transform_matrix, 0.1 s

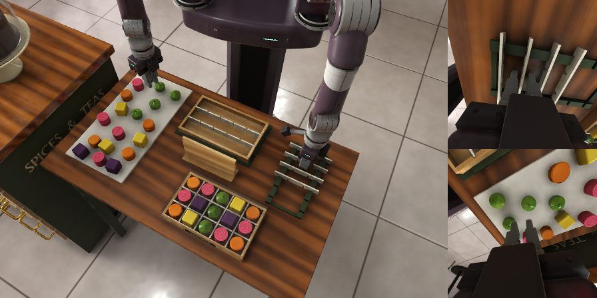R 255 -296 112, 0 0 -100, 87 -49 0, 16. L 387 254 21, 1 0 -100, 97 -26 1, 20. Base. Camera 952 122 939, -51 -12 -85, -24 97 0
right matrix: 0.493 0.870 -0.002 0.255 0.870 -0.493 0.000 -0.296 -0.001 -0.001 -1.000 0.112; gripper: 0.016
left matrix: 0.258 0.966 0.005 0.387 0.966 -0.258 -0.001 0.254 0.000 0.005 -1.000 0.021; gripper: 0.020
base: 0.000 0.000 0.000

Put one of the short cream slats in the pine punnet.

right matrix: 0.493 0.870 0.000 0.255 0.870 -0.493 0.001 -0.296 0.000 -0.001 -1.000 0.112
left matrix: 0.258 0.966 0.005 0.386 0.966 -0.258 -0.001 0.255 0.000 0.006 -1.000 0.021; gripper: 0.000
